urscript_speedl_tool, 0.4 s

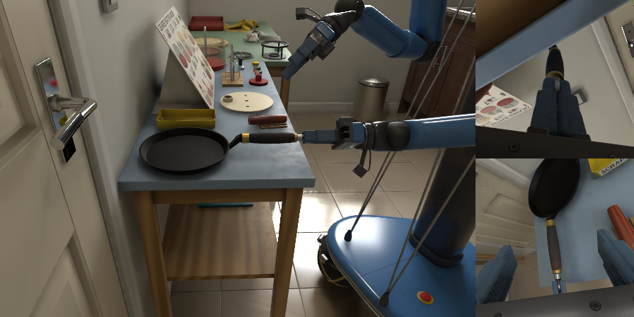R 140 235 846, -69 57 -44, -4 58 82, 94. L 179 373 727, -100 0 -5, 4 -65 -76, 6. Base. Camera 418, 1 52 86, 100 -1 0

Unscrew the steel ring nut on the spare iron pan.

speedl(in_tool([0.000, 0.000, 0.000, 0.00, 0.00, 0.00]), a=5) # right
rq_move(0) # right
speedl(in_tool([0.001, -0.001, 0.002, 0.00, 0.01, -1.52]), a=5) # left
rq_move(153) # left
set_base([0.000, 0.000, 0.000])
